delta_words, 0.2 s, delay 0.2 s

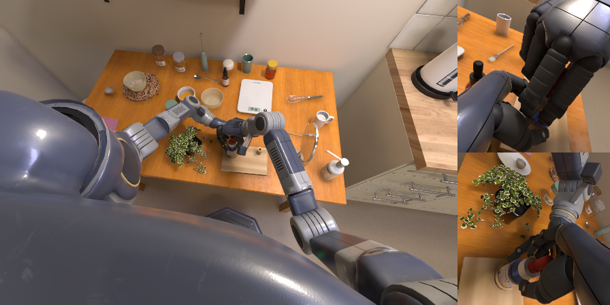R 13 660 340, 0 100 -1, -83 1 55, 42, tips 15 18 124, 24 75 125, 6 75 125, -10 40 66, -21 39 60. L 14 709 345, 30 56 -77, -93 0 -36, 37, tips 15 -18 124, 23 -71 125, 7 -71 125, -10 -43 56, -22 -42 50. Base. Head 22 66. Camera 783, 0 91 41, 100 0 0

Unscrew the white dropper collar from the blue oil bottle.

R right 0 cw 42 tipright 1t500500499i500499500m500499500r500500500l501500500 L right 0 tipaway 0 close 16t503467490i499517496m499514496r500501500l500500500 B500500500 E500500
